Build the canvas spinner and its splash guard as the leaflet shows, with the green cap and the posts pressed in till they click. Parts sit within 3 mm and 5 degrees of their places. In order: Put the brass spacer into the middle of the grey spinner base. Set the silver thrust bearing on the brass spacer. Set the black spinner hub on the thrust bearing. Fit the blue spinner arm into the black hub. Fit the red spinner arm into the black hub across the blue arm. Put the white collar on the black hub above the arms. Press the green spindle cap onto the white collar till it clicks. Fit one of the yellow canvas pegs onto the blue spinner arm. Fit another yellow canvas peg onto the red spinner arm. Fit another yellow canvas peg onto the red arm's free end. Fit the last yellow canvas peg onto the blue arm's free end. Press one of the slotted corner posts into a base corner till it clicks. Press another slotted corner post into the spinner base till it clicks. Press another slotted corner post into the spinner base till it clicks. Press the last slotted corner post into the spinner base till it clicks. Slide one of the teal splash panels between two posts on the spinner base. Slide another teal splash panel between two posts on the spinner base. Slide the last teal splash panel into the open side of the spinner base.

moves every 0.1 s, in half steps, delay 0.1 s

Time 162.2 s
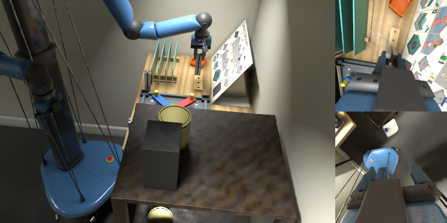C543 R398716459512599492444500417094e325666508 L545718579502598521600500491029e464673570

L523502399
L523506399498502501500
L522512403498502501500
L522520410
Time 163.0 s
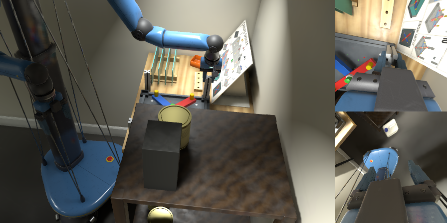C543 R398716459512599492444500417094e325666508 L553726544502598521599500489029e475665555

hold
hold
hold
L499502502502502499500
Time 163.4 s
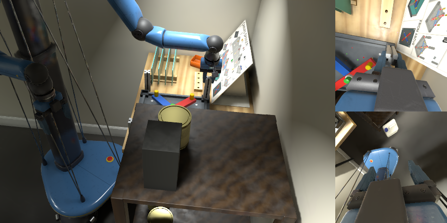C543 R398716459512599492444500417094e325666508 L553726544502598520599500489029e475665555

L499506502502504499500
L501508502
L500506500
L500506500
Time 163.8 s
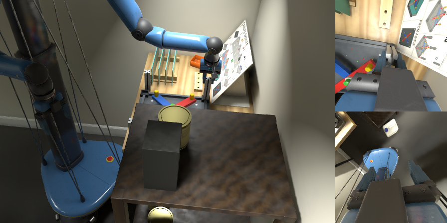C543 R398716459512599492444500417094e325666508 L553728544503598521599500487029e475665555

L498508501
hold
hold
hold
